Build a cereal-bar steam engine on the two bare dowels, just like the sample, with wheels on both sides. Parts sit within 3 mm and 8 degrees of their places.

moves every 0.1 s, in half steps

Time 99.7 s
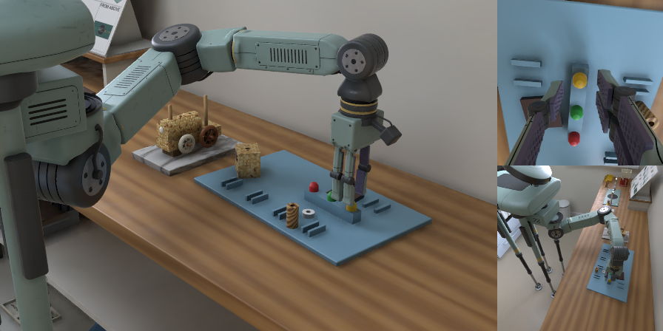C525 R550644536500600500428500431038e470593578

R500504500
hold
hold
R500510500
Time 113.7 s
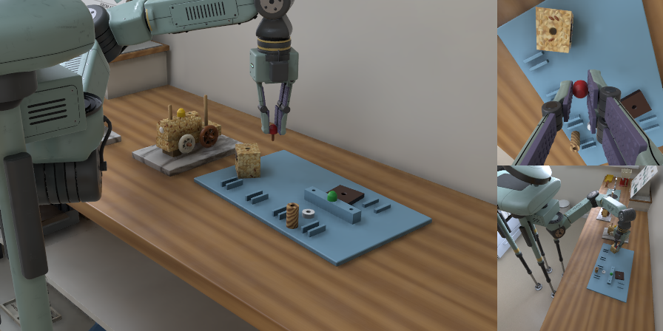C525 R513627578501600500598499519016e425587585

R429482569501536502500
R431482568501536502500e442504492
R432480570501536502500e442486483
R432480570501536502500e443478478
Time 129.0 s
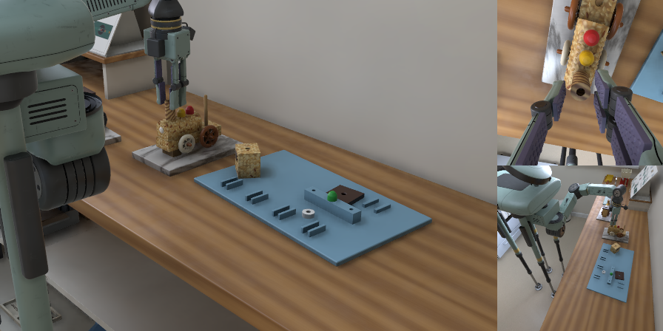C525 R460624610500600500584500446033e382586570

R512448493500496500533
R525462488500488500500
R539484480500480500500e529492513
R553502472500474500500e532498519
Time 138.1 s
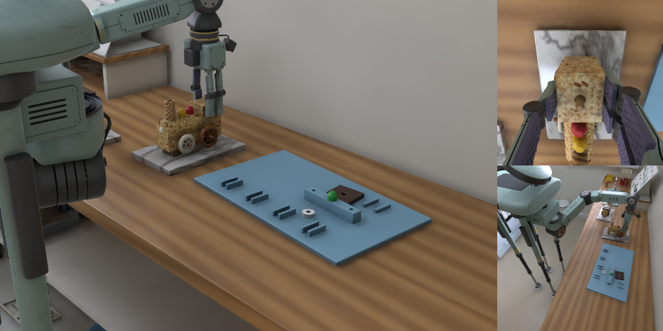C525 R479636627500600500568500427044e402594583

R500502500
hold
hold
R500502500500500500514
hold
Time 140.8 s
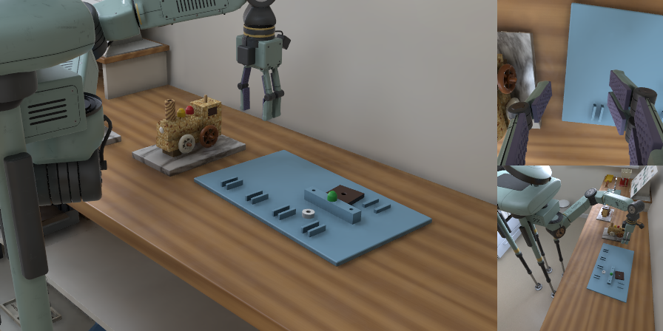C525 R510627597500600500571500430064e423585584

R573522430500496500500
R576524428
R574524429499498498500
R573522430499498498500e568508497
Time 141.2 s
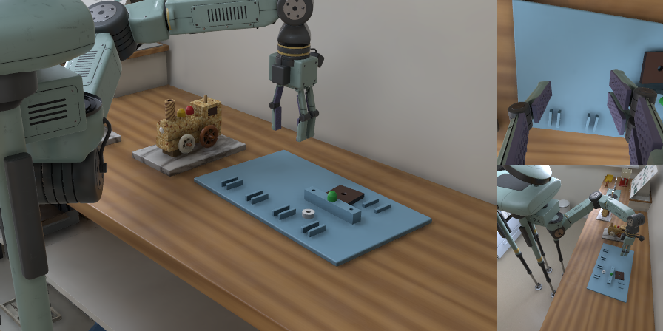C525 R526632582500600500573500431064e437584584

R574522429e575510493
R573524430500498500500e575508489
R564520439500496500500
R553518448
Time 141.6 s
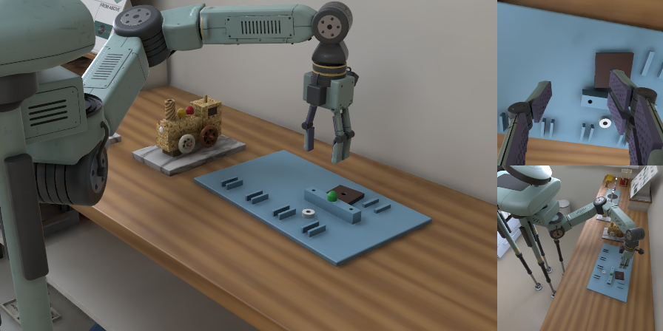C525 R542637567499600500574501433064e453586582

R545528458
R535540468
R519550482
R507556492
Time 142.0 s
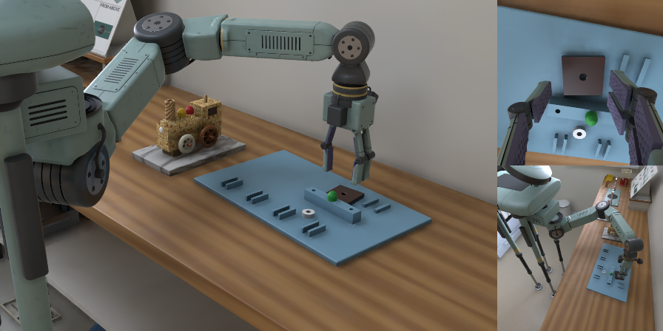C525 R549646560499600500574501433064e462589580

R502544496
R502530499
R500516500
hold
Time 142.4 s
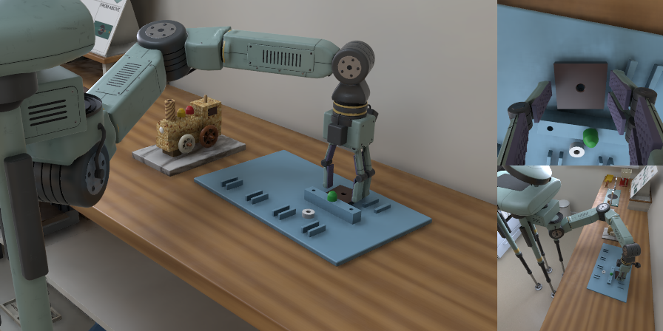C525 R550653559499600500574500433064e462592581

hold
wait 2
R499502498
R501504497
R502506499
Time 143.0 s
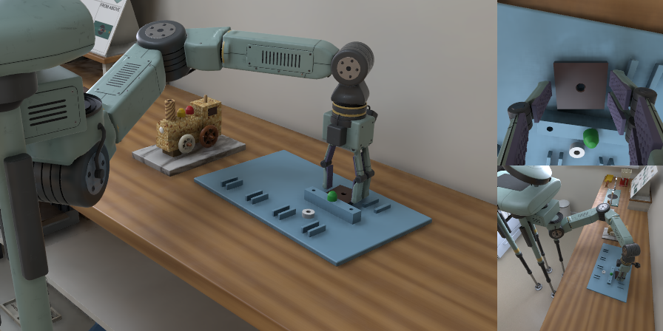C525 R549653559500600500574500433064e462593581

R502506499
R500504500
R500504500
R500506500
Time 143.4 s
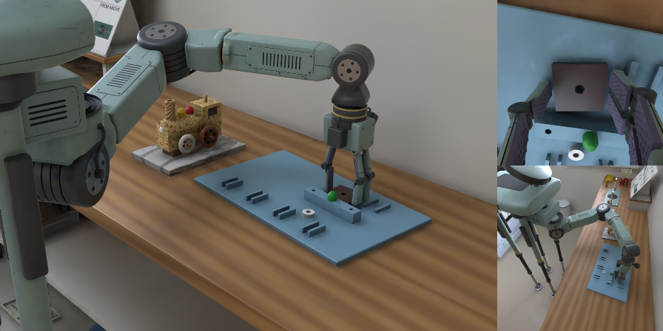C525 R550654559500600500574500433064e462593581

R500506500
hold
hold
hold
R500500500500498500490
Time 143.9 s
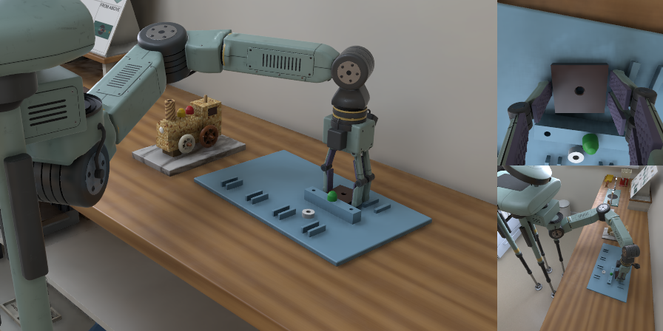C525 R550655559500600500574500433064e462593582

hold
hold
hold
hold
hold
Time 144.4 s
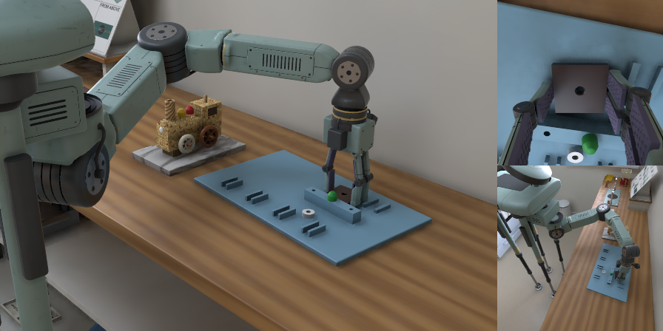C525 R550655559500600500575500434057e462593581

R500494500
R500484500
R500470500
R500456500
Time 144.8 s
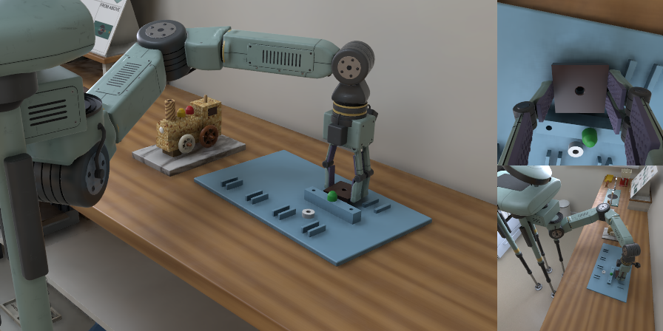C525 R550652559500600500575500434057e462592581

R497444502
R494440506
R485444514500502500500
R471458526
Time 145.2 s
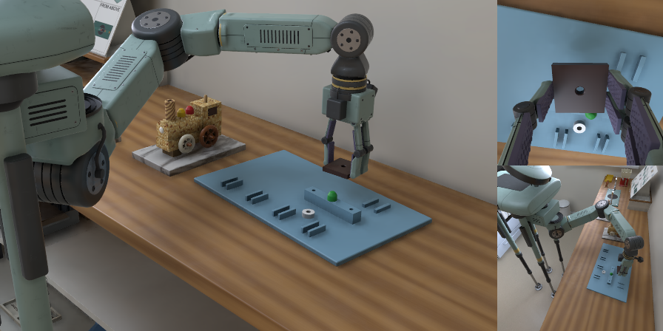C525 R548639560500600500574500433057e460586580

R456468540500502500500
R444478551500502500500
R436480561500502500500
R426480568500504500500
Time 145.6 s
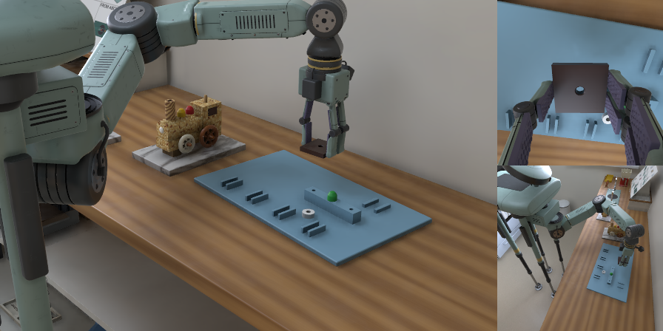C525 R536634571500600500573500432057e447584583

R425480569
R421480571499502503500
R423480570499504503500
R424480572e432508503
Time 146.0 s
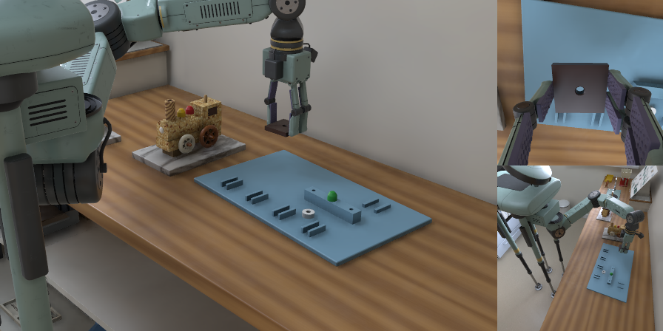C525 R519629587500600500571500430057e430584584

R424478572500504500500e436508501
R421478571e438506497
R421478571501502502500
R424480572501504502500
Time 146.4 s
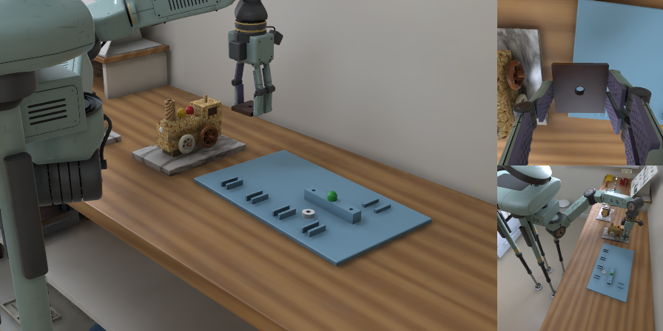C525 R502624603500600500570499428057e416586584

R430482566
R436484558
R452486544
R467490531
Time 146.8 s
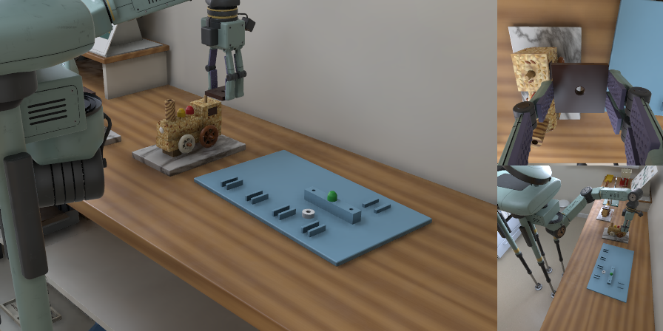C525 R488620615500600499569499427057e408586582

R482496517
hold
R498500501
hold
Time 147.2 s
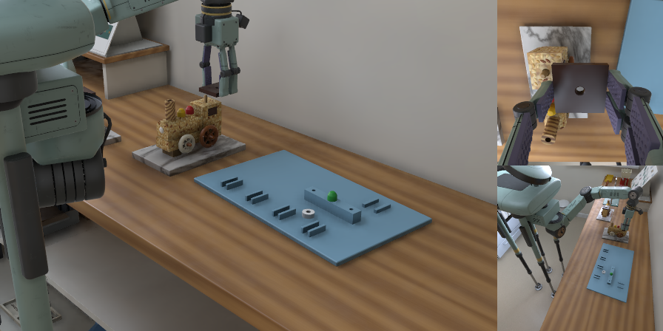C525 R486620618500600500569500427057e407586582

hold
R493500511
R484500523
R473500534
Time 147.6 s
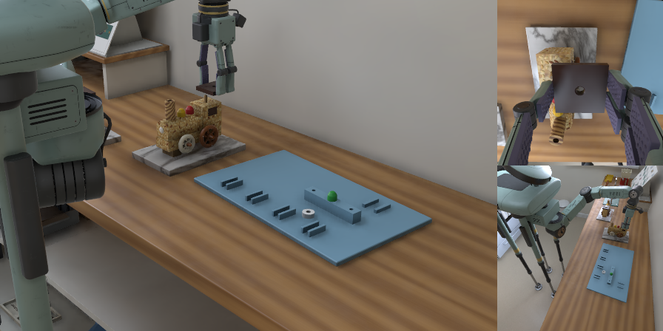C525 R483620621500600500569500427057e407586582

R469502539
R477512532
R485522522
R493524511
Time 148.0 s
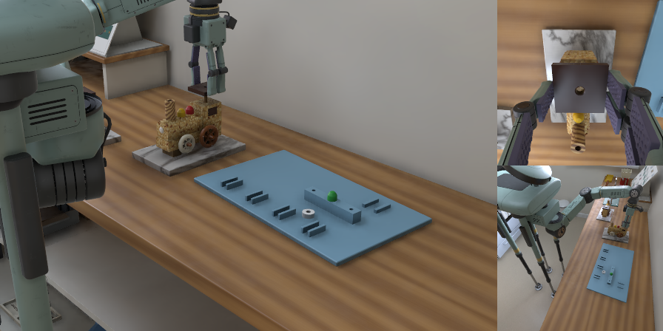C525 R479623627500600500569500427057e405588582

R497522502
R500522500
R500520500
R500518500
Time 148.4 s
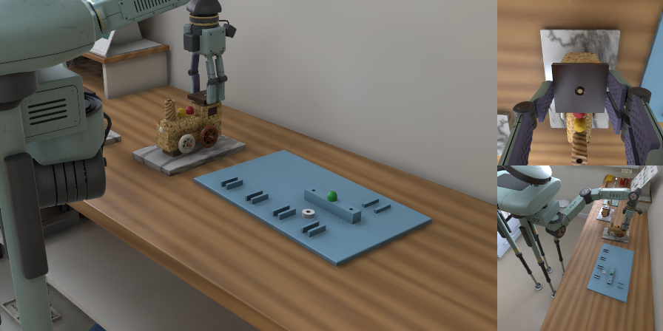C525 R479628627500600500569500427057e404590582

R500514500
R502508499
R502504499500502500500
hold
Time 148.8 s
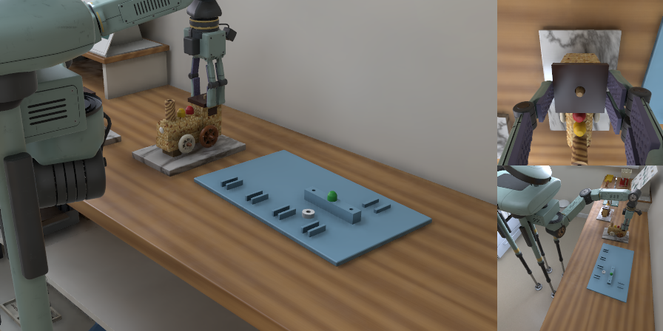C525 R479629627500600500568500427057e404591582

hold
R500500500500500500513
hold
hold
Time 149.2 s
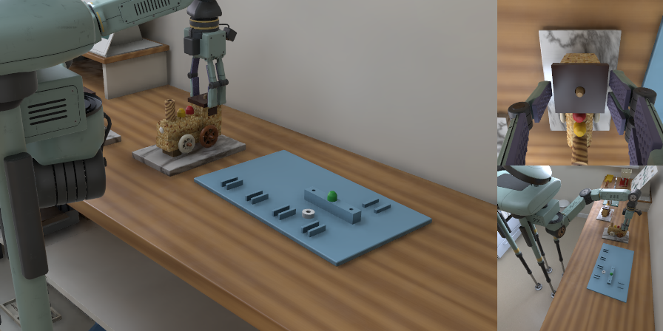C525 R479629627500600500568500427068e404591582

hold
hold
hold
R500486500
R500472500
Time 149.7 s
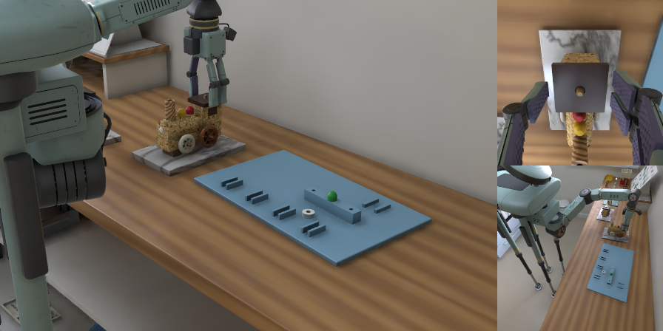C525 R479628627500600500568500427070e404591582

R503458494
R506452487500500500472
R515464475500502500500
R524484458500506500500
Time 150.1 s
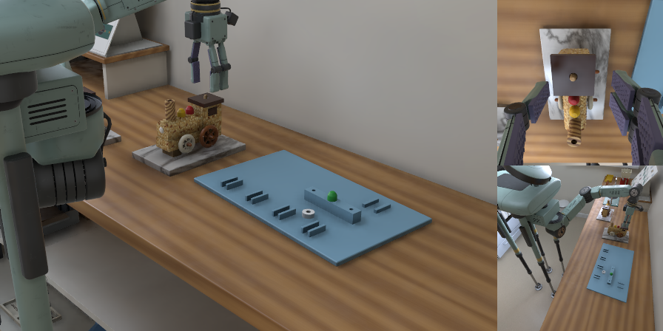C525 R480620624500600500568500427066e406586581

R534502443500508500500
R541514432500508500500
R548522423500508500500
R554524413500510500500
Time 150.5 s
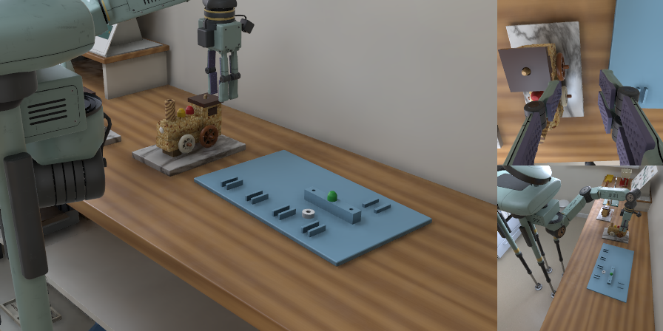C525 R489622610500600501563501423042e407586582

R554522411497510499500
R555522408497510499500
R555524408500510500500
R555524408500512500500
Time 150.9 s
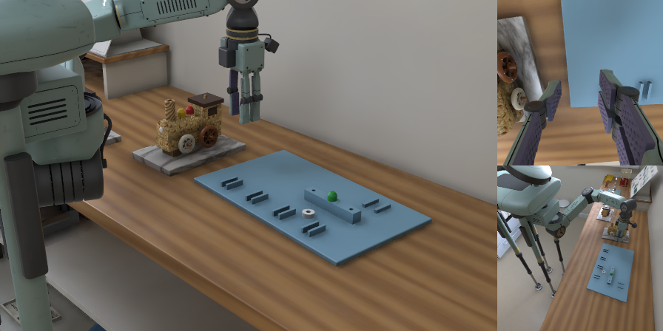C525 R501627590500600501557501418042e413585583

R555522408499512498500
R556522409497510499500e554504510
R554524411497510499500e562504508
R554524411499510498500e564498502
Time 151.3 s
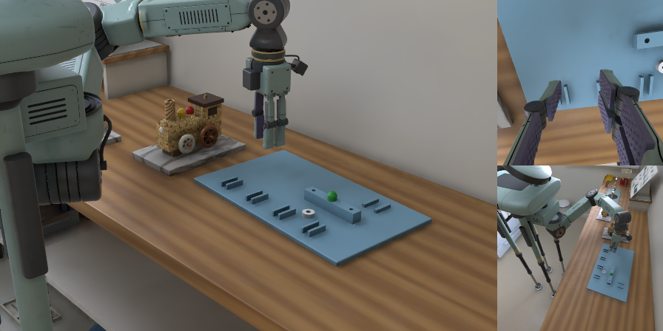C525 R513632570500600500550500413042e425585585

R553522412500510500500e569498499
R553522412500510500500
R549520418499510498500
R542520429499508498500
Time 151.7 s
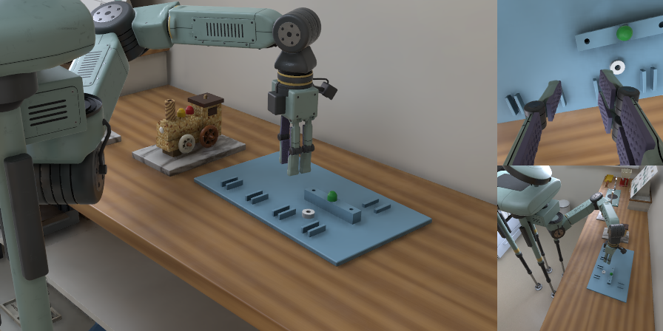C525 R524637551500600501543501410042e441584584

R536526442499506498500
R528536456499506498500
R517548474
R506556487
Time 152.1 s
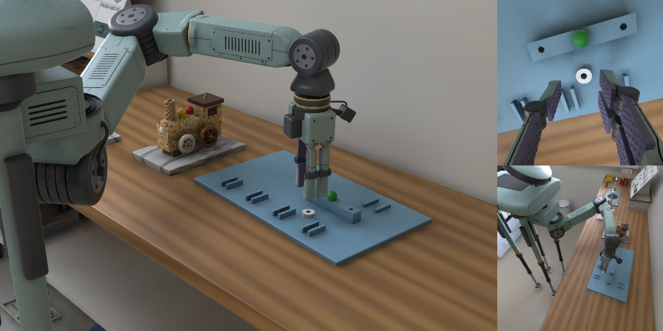C525 R531645541500600500540500408042e450586583

R502548496
R500530500
R498514501
hold
